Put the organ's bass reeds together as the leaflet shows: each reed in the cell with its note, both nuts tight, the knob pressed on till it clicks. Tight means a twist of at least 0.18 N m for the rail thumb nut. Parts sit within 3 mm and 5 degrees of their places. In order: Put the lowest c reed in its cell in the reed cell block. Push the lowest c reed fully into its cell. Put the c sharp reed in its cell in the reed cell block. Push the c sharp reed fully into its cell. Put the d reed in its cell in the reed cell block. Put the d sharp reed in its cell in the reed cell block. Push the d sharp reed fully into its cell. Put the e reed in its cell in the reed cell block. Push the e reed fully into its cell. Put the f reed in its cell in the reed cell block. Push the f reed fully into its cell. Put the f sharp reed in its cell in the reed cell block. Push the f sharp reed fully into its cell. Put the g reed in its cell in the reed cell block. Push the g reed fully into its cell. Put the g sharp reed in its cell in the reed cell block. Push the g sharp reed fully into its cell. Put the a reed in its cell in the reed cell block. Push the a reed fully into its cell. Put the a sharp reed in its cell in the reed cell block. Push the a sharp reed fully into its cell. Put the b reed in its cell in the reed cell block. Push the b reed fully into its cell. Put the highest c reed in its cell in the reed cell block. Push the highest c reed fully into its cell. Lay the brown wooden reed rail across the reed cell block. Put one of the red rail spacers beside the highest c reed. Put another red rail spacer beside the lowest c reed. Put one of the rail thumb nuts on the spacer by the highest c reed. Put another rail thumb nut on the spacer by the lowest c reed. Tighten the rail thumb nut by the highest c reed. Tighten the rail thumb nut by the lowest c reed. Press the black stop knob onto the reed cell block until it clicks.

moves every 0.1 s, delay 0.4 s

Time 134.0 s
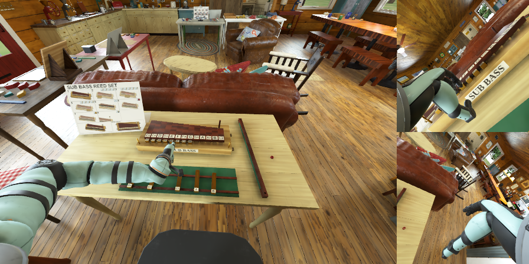C546 R621536332500600500552500585080t513490603i518589604m503590605e631522247 L468644347502591541498541409020t513485590i514440591m505464562e402588290

L455502471494499500500t500501500i500501500m500500501
L455503471494499500500t500498500i500502499m500499500
L457504470494499500500t500499500i499498500m500500501
L460505470494499501500i500498500
L472508474
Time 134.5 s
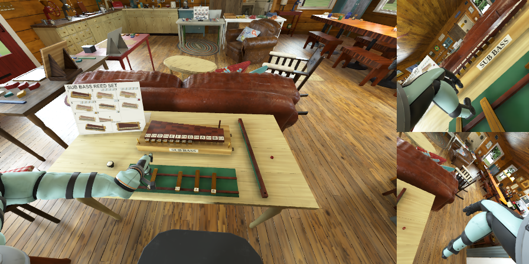C546 R621536332500600500552500585080t513490603i518589604m503590605e631522247 L444646331501595531499531405015t514481590i514443591m505464562e383576276

L485510481498500500500
L494507488e499499497
L498503494
L499501498
hold
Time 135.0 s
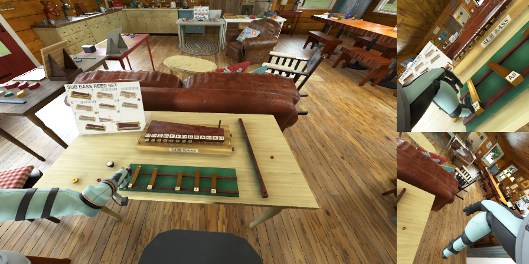C546 R621536332500600500552500585080t513490603i518589604m503590605e632522247 L425650316500597523500523403015t514480590i514441591m505464563e373564261

hold
L501506497
L501514496
L501517497
L500516498
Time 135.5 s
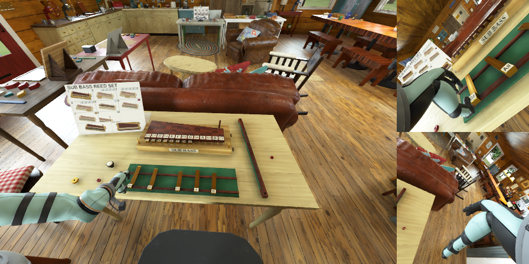C546 R621536332500600500552500585080t513490603i518589604m503590605e631522247 L424652314500598522500522402015t514480590i514441591m505464563e373564260

L500509499
L500502499
hold
Lt500498500i500502500
Lt500495500i500505500
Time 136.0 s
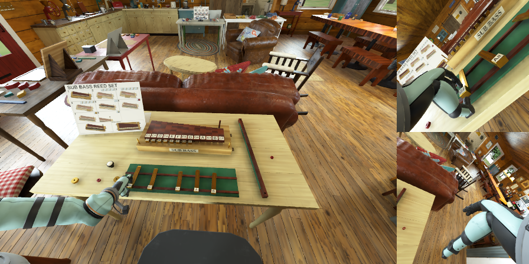C546 R621536332500600500552500585080t513490603i518589604m503590605e632522247 L424660313500598522500522402015t514480590i514441591m505464563e374570260

Lt501495500
Li501505500
Li500499500
Lt500499500
Lt500498500
Lt500497500
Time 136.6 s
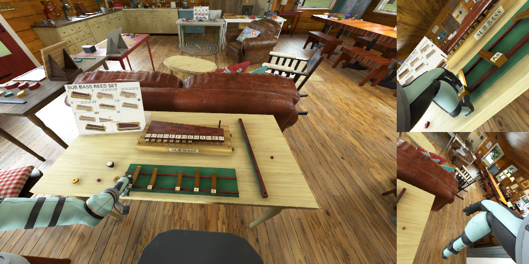C546 R621536332500600500552500585080t513490603i518589604m503590605e631522247 L424660313500598522500522402009t514476590i514445591m505464563e374571261

Lt500497500
Lt500501500
Lt500500499i500503499m500500499
Lt500498498i501505498m500500498
Lt500496498i501506498m500500497
Lm500500497
Lt501495498m500500497
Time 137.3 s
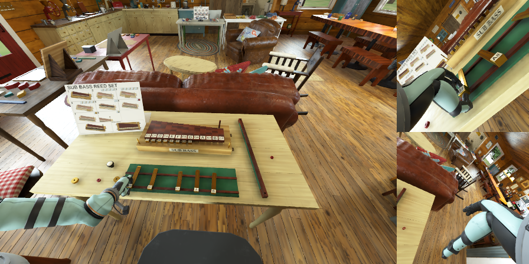C546 R621536332500600500552500585080t513490603i518589604m503590605e631522247 L424660313500598522500522402007t515473590i514444591m505464563e374571261

Lm500500497
Li501505498
Lm500500497
hold
L500497499
L500487499m500500498
